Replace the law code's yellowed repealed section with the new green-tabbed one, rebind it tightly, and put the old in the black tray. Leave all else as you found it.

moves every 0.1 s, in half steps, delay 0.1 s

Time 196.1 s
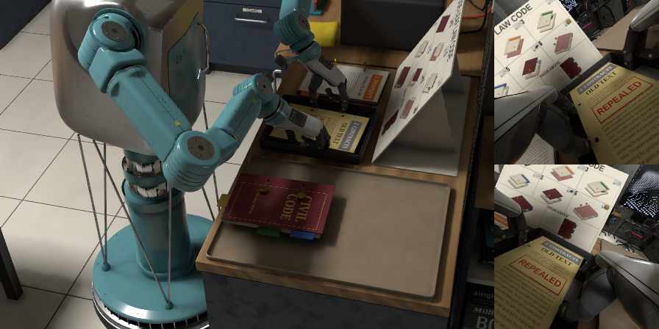C539 R519781611512595531594500465036t517511624i516582625m506544574e458732538 L533781648496599488406500534034t512486624i514418625m506456574e516723736

R498496493t502499500 L502498507t503503500
R497494495t500499501i499500500 L503494505i500499500
R500490497t496500501 L502488504
R500480497t495501500e507484495 L502478501
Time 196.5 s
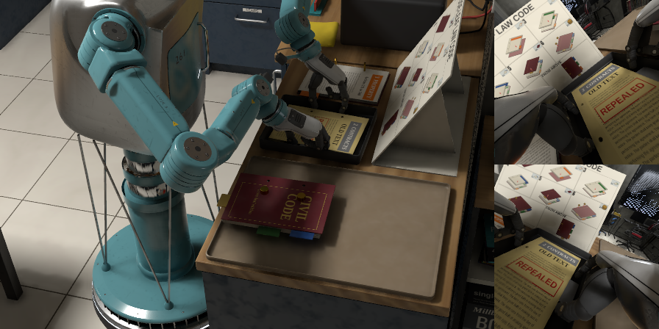C539 R519781609512594531594500465039t521509624i516584625m506544574e457732537 L534781649496599488406500534036t515489624i515418625m506456575e515722737

R498470499 L502470501
R498462499t497501500 L500464500
R498460493i500499500 L497460495e509476495
R491462467500498500500 L489462470500498500500
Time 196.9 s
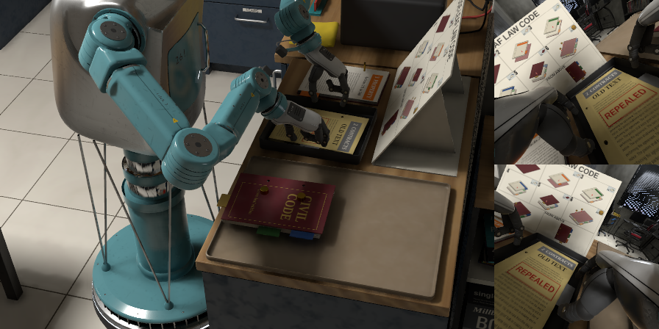C539 R519775609512594531594500465038t516510624i515584625m506544574e459728536 L534775650496599488406500534037t515489624i515418625m506456575e516720738

R480470436 L478468439t500499500i500501500
R471484413500498500500t500501500i500499500m500500499 L469482416500498500500
R466494404500496500500m499500500e409460437 L466494406500496500500t500498500e528514393
R466500401i500498500m500500499e401456443 L465500402t500499500e520512386
